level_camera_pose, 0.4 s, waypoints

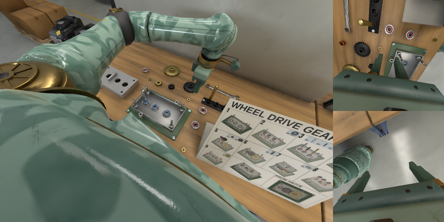R 445 410 -355, 1 100 -1, 77 -1 -64, 110. L 138 366 330, -1 100 1, -53 0 -85, 32. Base. Head 40 60. Camera 540, 0 87 50, 100 0 0
R611603161501600499577499436110 L534592332499600501447500415032 B500500500 E500500

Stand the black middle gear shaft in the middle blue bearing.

L572594329500600501446501416032
